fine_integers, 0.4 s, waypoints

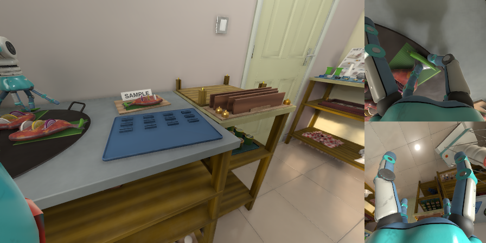R 301 -379 313, 0 0 -100, 0 100 0, 126, tips 0 -73 123, 72 0 123, 0 72 123, -72 0 123. L 140 861 23, 0 0 -100, 46 89 1, 18, tips 0 15 123, 96 0 108, 0 -16 124, -93 0 111. Base. Head 40 27. Camera 147 59 222, 68 57 -45, 64 -77 0
30090,-37890,31315,6,-31401,1,12610,0,-7256,12322,7240,0,12327,0,7237,12328,-7239,0,12327,13975,86117,2303,7424,30484,66,1831,0,1545,12315,9609,0,10842,0,-1625,12359,-9333,0,11112,0,0,0,6984,4713

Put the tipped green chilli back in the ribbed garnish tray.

30082,-37893,31319,7,-31406,-1,12610,0,-7253,12323,7235,0,12329,0,7235,12329,-7235,0,12329,12183,86846,2298,5676,30858,62,1858,0,1571,12314,9616,0,10834,0,-1606,12358,-9574,0,10869,-1,8,-2,6979,4712
